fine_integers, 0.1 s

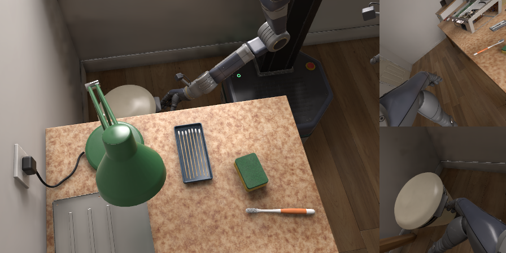R 144 -570 393, 51 -63 -58, -84 -23 -49, 96, tips 15 -12 123, 20 106 124, 4 106 125, -13 107 122, -28 104 102. L 468 -30 985, 0 0 -100, -100 -8 0, 96, tips 15 12 123, 21 -106 124, 4 -106 125, -13 -107 122, -28 -104 102. Camera 935 -648 1810, -44 11 -89, 17 98 3
14430,-56968,39262,19429,-18822,13772,9600,1495,-1205,12306,1998,10603,12403,395,10635,12532,-1254,10671,12162,-2813,10438,10222,46805,-3006,98501,23026,-21305,1,9600,1506,1198,12309,2109,-10567,12423,399,-10620,12529,-1253,-10688,12155,-2814,-10439,10221

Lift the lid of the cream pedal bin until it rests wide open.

14501,-57914,43401,19542,-18593,13704,9600,1492,-1200,12307,2112,10562,12425,393,10631,12533,-1256,10666,12164,-2814,10434,10224,46806,-3002,98506,23027,-21306,22,9600,1506,1198,12309,2109,-10567,12423,399,-10621,12529,-1253,-10688,12155,-2814,-10439,10221
